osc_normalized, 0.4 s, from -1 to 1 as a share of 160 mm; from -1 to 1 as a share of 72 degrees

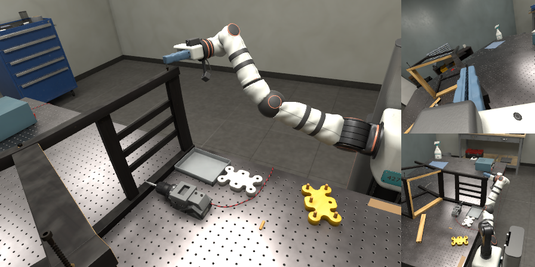R 244 -704 361, 91 -42 2, -41 -90 -15, 3. Camera 876 -182 627, -68 -47 -56, -51 86 -10

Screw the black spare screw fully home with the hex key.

[0.021, 0.002, -0.008, 0.037, 0.077, -0.067, 1.00]
